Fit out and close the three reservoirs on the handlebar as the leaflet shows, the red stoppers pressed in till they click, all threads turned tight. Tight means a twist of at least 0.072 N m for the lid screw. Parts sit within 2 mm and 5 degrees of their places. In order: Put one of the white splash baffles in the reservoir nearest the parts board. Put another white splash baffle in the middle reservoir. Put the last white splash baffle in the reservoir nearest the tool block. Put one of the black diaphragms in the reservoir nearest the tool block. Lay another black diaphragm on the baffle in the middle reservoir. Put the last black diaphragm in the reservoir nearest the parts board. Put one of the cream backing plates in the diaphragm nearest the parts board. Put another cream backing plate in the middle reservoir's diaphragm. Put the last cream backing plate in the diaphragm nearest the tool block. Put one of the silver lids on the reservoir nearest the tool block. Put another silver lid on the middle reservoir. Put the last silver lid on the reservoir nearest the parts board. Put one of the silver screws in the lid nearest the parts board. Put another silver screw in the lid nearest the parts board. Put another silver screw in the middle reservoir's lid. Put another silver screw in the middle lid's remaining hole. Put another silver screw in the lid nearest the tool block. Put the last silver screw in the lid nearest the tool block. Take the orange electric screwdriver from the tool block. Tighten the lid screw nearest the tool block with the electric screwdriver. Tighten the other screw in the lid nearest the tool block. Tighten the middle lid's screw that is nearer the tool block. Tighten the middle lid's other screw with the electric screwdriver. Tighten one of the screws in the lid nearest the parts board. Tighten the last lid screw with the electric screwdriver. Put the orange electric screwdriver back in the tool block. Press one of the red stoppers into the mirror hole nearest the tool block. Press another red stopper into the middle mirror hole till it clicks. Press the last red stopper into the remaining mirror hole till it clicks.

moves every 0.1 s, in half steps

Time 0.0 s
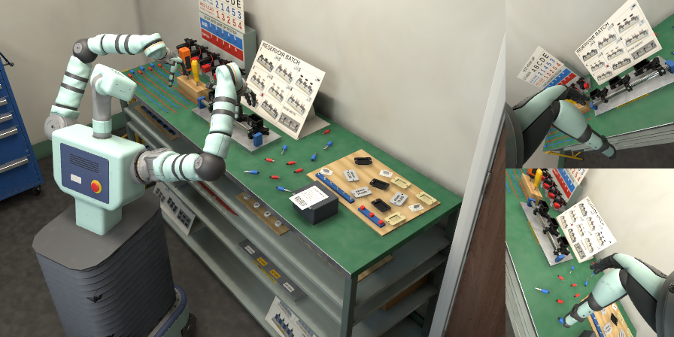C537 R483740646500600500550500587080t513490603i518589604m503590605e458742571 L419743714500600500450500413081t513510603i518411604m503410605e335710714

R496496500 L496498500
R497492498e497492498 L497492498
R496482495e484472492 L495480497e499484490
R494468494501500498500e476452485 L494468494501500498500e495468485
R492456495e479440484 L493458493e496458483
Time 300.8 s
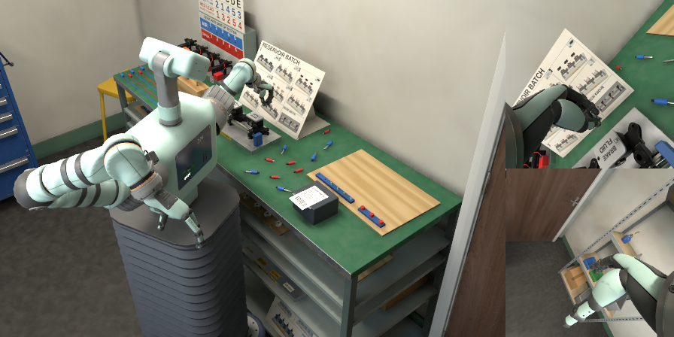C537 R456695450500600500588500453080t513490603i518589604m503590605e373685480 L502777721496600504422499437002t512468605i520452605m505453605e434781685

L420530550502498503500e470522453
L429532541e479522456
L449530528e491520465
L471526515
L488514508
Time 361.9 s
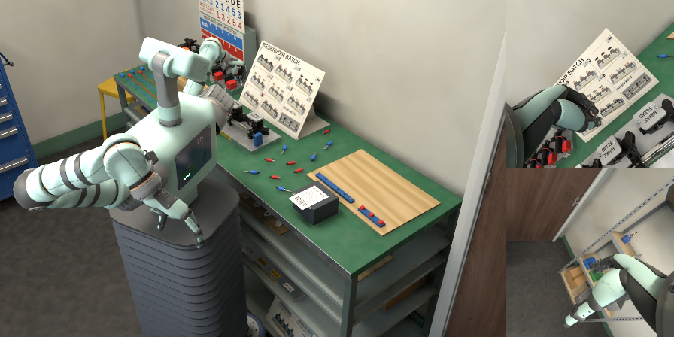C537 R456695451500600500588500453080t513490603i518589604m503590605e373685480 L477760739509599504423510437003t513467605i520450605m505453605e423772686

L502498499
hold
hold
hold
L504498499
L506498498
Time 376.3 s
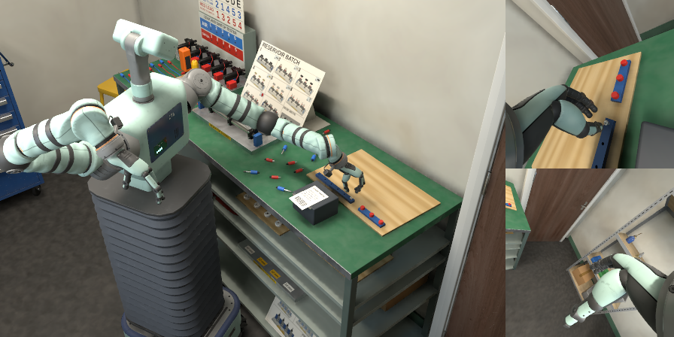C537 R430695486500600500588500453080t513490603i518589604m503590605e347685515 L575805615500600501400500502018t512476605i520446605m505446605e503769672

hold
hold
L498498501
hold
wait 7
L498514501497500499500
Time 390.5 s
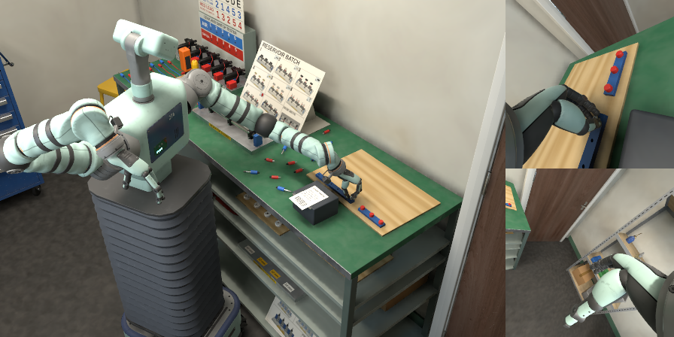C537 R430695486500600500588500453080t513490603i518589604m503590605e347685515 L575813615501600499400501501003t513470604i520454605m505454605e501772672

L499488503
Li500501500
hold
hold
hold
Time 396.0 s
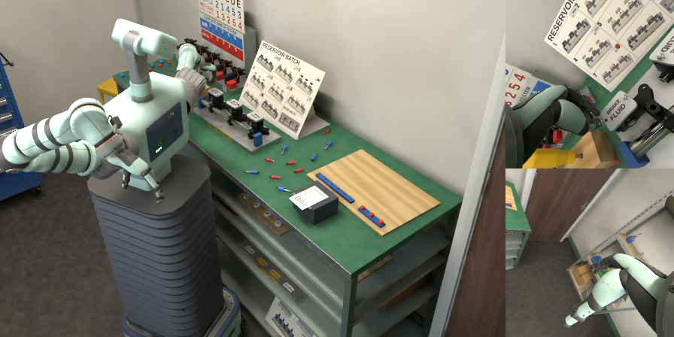C537 R430695487500600500588500453080t513490603i518589604m503590605e347685515 L441786786494599511422502437003t513469604i520454606m505454605e412788714

L500498500
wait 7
L503496498
hold
hold
hold
L503498501
hold
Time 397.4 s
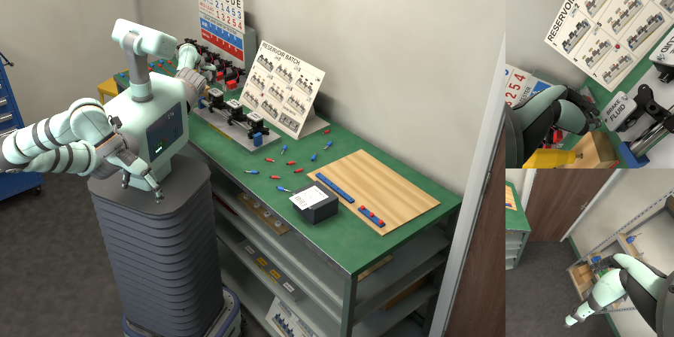C537 R430695487500600500588500453080t513490603i518589604m503590605e347685515 L442786786494599511422502437003t513469604i520454606m505454605e412788714

hold
hold
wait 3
L499502498498500494500
L499506498497500488500
L500506500497500488500
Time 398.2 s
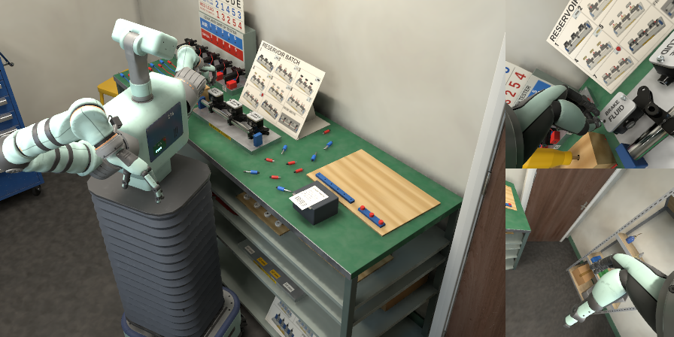C537 R430695487500600500588500453080t513490603i518589604m503590605e347685515 L442787785500600509422506437003t513469604i520454606m505454605e412789713

L500504500498500489500
L499502498498500494500
hold
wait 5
L503496501
L503496501499500498500
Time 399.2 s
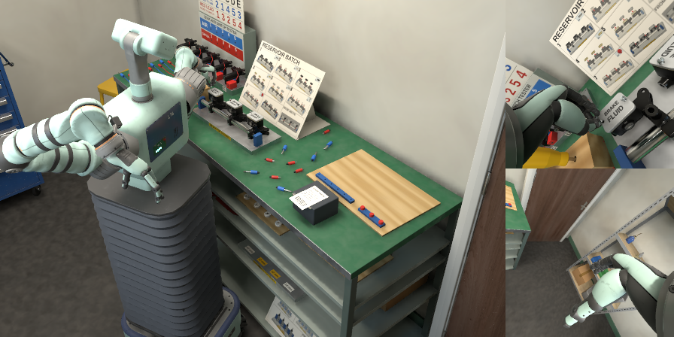C537 R430695487500600500588500453080t513490603i518589604m503590605e347685515 L442788785504600508423508437003t513469604i520454606m505454605e412789712

hold
hold
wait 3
L503500501
L501500502503500501500
L501502502
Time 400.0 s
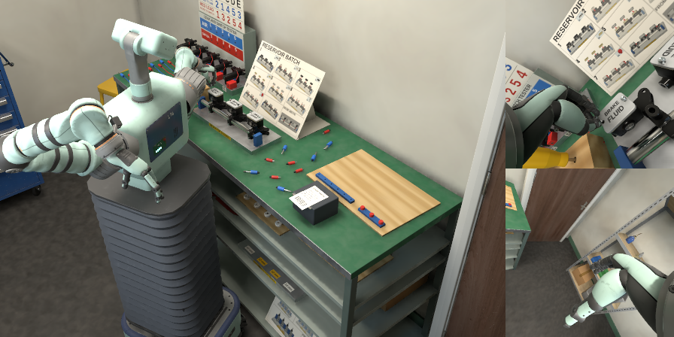C537 R430695487500600500588500453080t513490603i518589604m503590605e347685515 L442788786504600509423509437003t513469604i520454606m505454605e412789712

L502504499
L502504499
L502504499
hold
hold
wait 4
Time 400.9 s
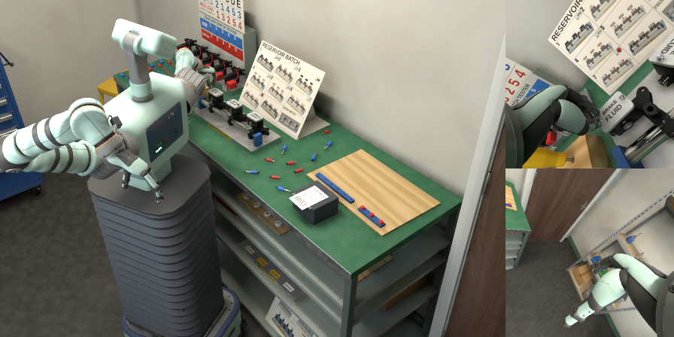C537 R430695487500600500588500453080t513490603i518589604m503590605e347685515 L442790786504600509423509437003t513469604i520454606m505454605e412790711

L500502500
L500504500e507504500
L502504499e509504499
L503502501t500499500
L502500499t500499500
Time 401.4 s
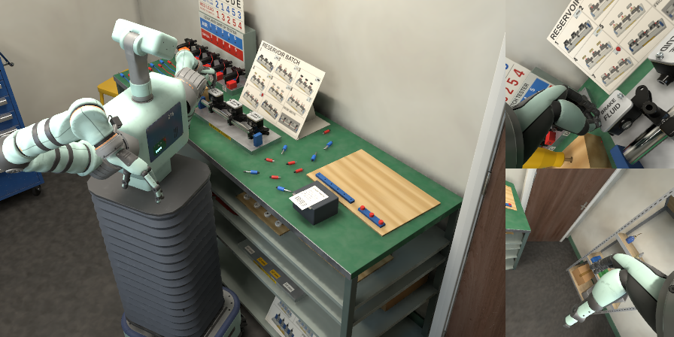C537 R430695487500600500588500453080t513490603i518589604m503590605e347685515 L442791786504600509423509437003t513470604i520454606m505454605e414791711

Lt500501500i500499500m500499500
Li500498500m500498500
Lt500502500i500497500m500497500
Lt500503500i500497500m500497500
Lt500505500i500493500m500495500
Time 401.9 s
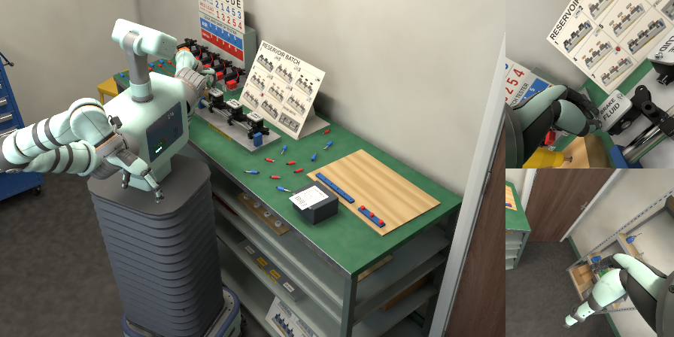C537 R430695487500600500588500453080t513490603i518589604m503590605e347685515 L442791785504600509423509437008t513472604i520451606m505451605e414791711

Lm500495500
hold
Li500499500
hold
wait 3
L501480502498496501500t500506501i500494500m500494501
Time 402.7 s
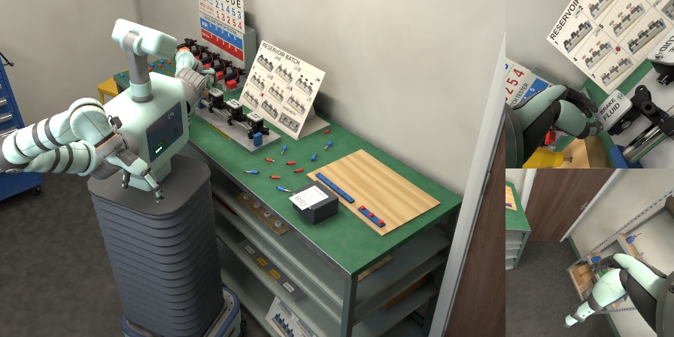C537 R430695487500600500588500453080t513490603i518589604m503590605e347685515 L442791786504600509423509437017t513476604i520446605m505446605e414791711

L502458503498490501500t500512501i500488500m500488501
L502444506500480500500t500516500i500484500m500484500e491482526
L502436513500470500500t500518500i500483500m500483500e495478532
L506434523497464499500t500515500i500486500m500486500e495468539
L506436530497462499500e497460546
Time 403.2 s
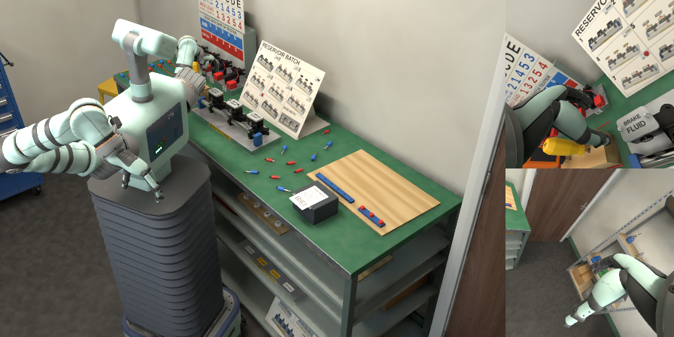C537 R430695486500600500588500453080t513490603i518589604m503590605e347685515 L442775790502600508441507419062t513498605i520423606m505423606e411785719

L504438538498462501500t500504499e502458549
L503442544498462501500e508456550
L503446547498462501500e511454548
L499448549500462500500e514452546
L496450551500462500500e516452542
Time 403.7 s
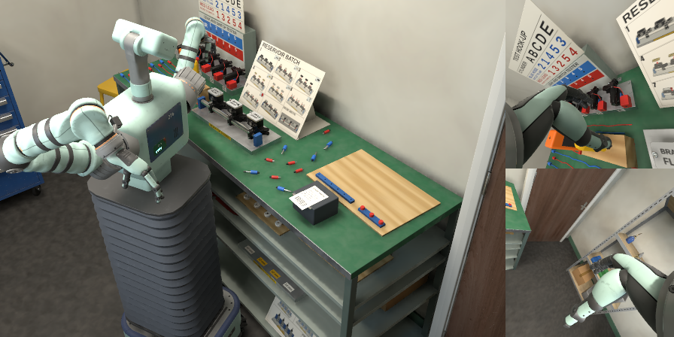C537 R430695487500600500588500453080t513490603i518589604m503590605e347686515 L442760803499600505474505404066t513500604i520421606m505421606e413772732

L493454553500462500500
L484458554500462500500
L477462555500462500500
L465470552500462500500
L455478547500462500500
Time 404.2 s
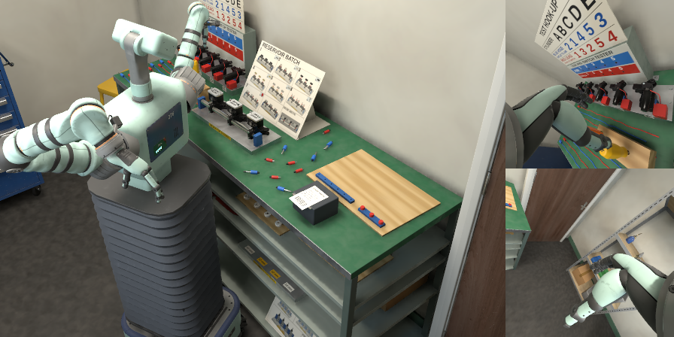C537 R430695487500600500588500453080t513490603i518589604m503590605e347686515 L435751817499600502510503401066t513500604i520421606m505421606e416757742

L446488541499462498500
L441496535500462500500
L437502528500462500500
L434508523502464499500
L436516517502464499500
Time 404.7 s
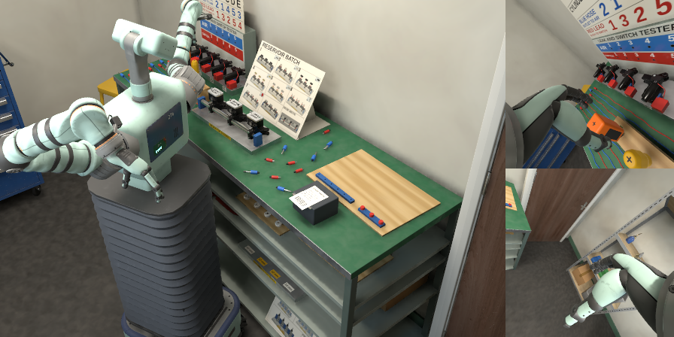C537 R430695487500600500588500453080t513490603i518589604m503590605e347686515 L418752826500600501545501410066t513500604i520421606m505421606e414748745

L443520512500466500500
L460520508500474500500
L478518503500484500500
L490510500500492500500
L499502498
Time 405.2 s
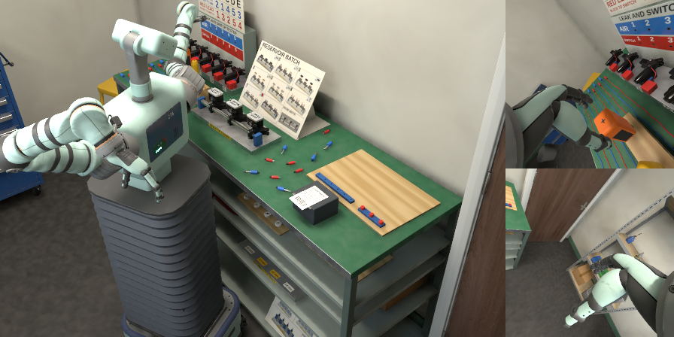C537 R430695487500600500588500453080t513490603i518589604m503590605e347686515 L411756828500600500560500420066t513500604i520421606m505421606e412747745

hold
hold
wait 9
L499514498
L498536501501500497500
L501552502
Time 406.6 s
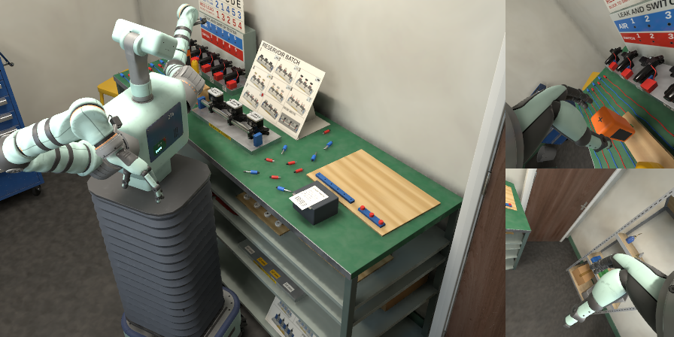C537 R430695487500600500588500453080t513490603i518589604m503590605e347686515 L410761828501600500560500420066t513500604i520421606m505421606e412750744

L502560499
L502558499
L502552499
L502536499
L503522498
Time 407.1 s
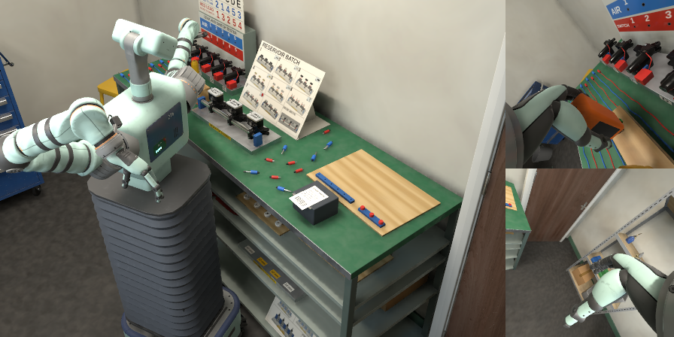C537 R430695487500600500588500453080t513490603i518589604m503590605e347686515 L410776828501600500560500420066t513500604i520421606m505421606e411757740

L503510498
L502504499
hold
hold
Lt500495501i500501500m500502500
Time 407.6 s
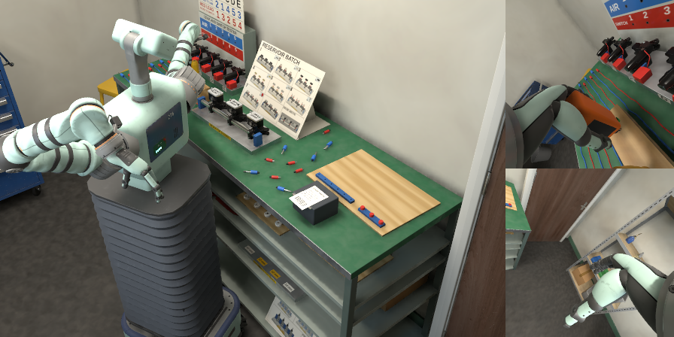C537 R430695487500600500588500453080t513490603i518589604m503590605e347686515 L410778828502600500560499420066t513500604i520421606m505421606e411758740

Lt500493501i500504500m500505500
Lt500494500
Li500504500m500505500
Lt500497500i500504500m500505500
Lt500496500m500505500
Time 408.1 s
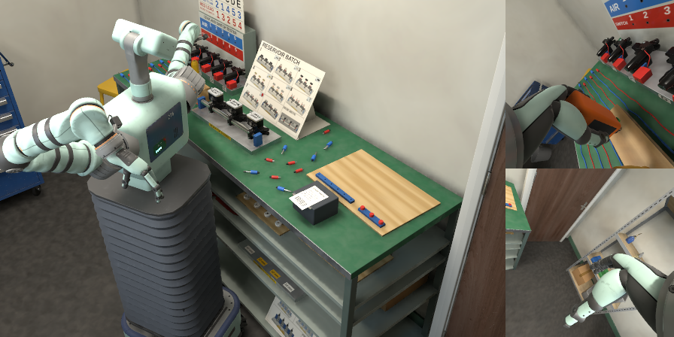C537 R430695487500600500588500453080t513490603i518589604m503590605e347686515 L410778828502600500560499420052t513492605i520427606m505429606e411758740

Lt500496500i500504500m500505500
Li500504500m500505500
Lt500496500i500504500m500506500
Lt500496500i500504500m500506500
Lt500501500i500505500m500501500
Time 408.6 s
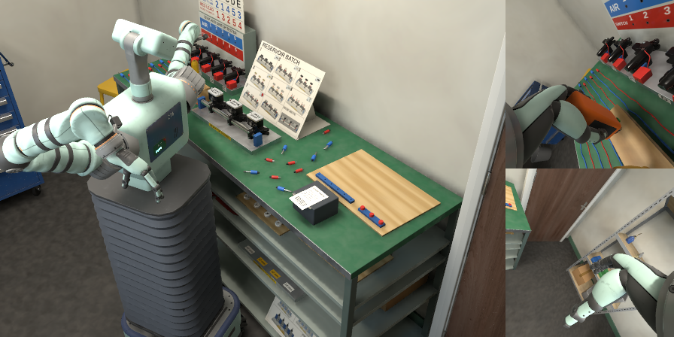C537 R430695487500600500588500453080t513490603i518589604m503590605e347686515 L410778828501600501560500420041t513487605i520433606m505435606e411758740

Li500506500m500500499
Li500506500
Lt500490499i499504499m500506498
Lt502472493i498511497m500514496
Lt504460485i498519494m500520493
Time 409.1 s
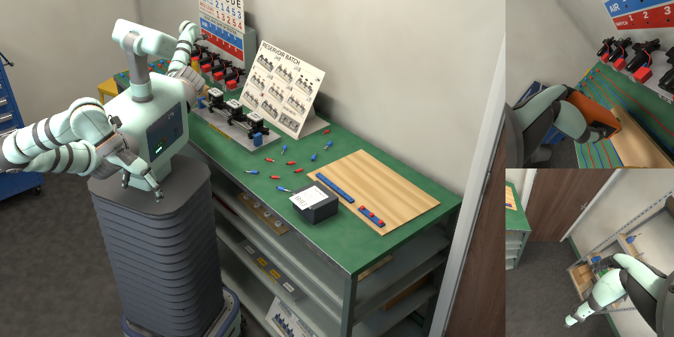C537 R430695487500600500588500453080t513490603i518589604m503590605e347686515 L410778829501600501560500420037t513486604i520436605m505436605e411758740

Lt504459483i498522494m499522492
Lt504459482i498523493m499523491
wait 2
L501478497
L501458497
L503438498
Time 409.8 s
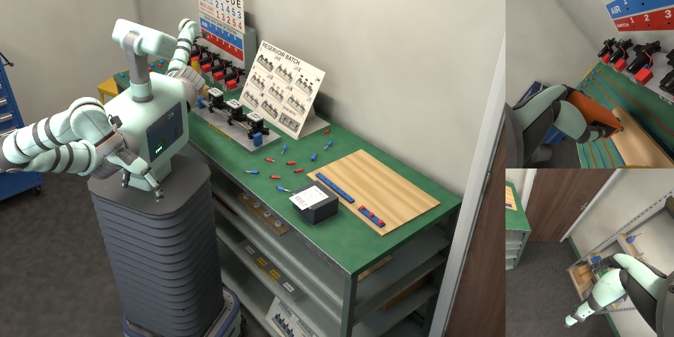C537 R430695487500600500588500453080t513490603i518589604m503590605e347686515 L410774828501600500560499420035t513484604i521436605m506436605e411757741

L503424498500502500500
L504420495500508500500
L509422496500516500500
L520434494501526502500
L530448491501534502500
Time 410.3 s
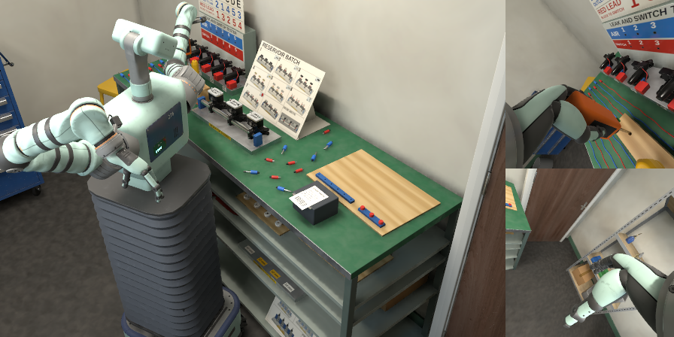C537 R430695487500600500588500453080t513490603i518589604m503590605e347686515 L412756828501600500549500413035t513484604i521436605m506436605e412748744

L538456489500536500500
L544462487500536500500
L546466486500536500500
L545470481498534501500
L546472479500534500500
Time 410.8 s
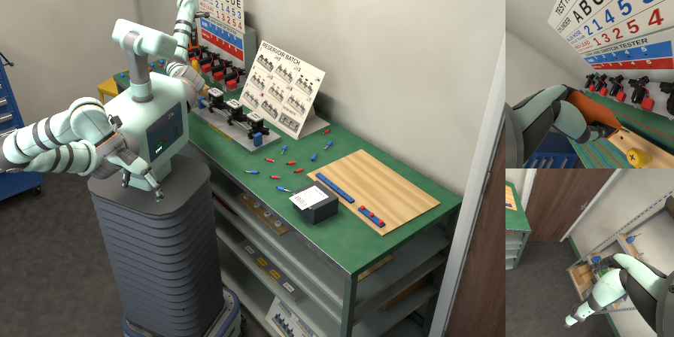C537 R430695487500600500588500453080t513490603i518589604m503590605e347686515 L424747825501600500517500402035t513484604i521436605m506436605e413747745

L548474477500536500500
L547476473500536500500
L545478470500536500500
L541482465500536500500t506459482i497523494
L537486458499536498500
